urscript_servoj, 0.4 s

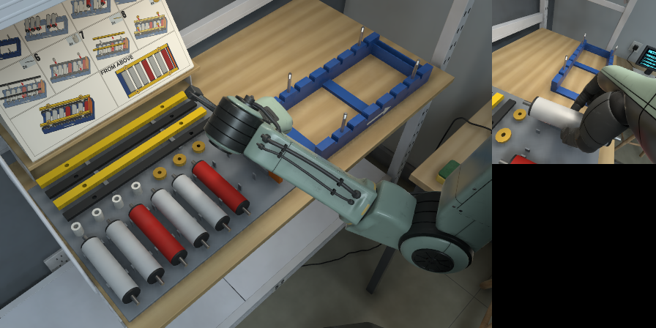R joints -61 4 110 -44 -108 105, 422 301 125, 27 21 -94, 59 -81 0, 16, tips 20 32 148, 20 82 150, 8 52 78, -13 50 70. Torso joints 819. Base. Camera -195 378 855, 60 -7 -80, -12 -99 -1
servoj([-1.0581, 0.0687, 1.9217, -0.7626, -1.8827, 1.8337])
rq_move(219)
set_thumb([0.020, 0.032, 0.148])
set_index([0.020, 0.082, 0.150])
set_middle([0.008, 0.052, 0.078])
set_ring([-0.013, 0.050, 0.070])
set_torso([0.819])
set_base([0.000, 0.000, 0.0000])

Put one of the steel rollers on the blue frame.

servoj([-0.8258, 0.0157, 2.0389, -0.7209, -1.7936, 1.6358])
rq_move(251)
set_thumb([0.021, 0.049, 0.143])
set_index([0.023, 0.064, 0.145])
set_middle([0.008, 0.054, 0.076])
set_ring([-0.014, 0.052, 0.067])
set_base([0.000, 0.000, 0.0001])
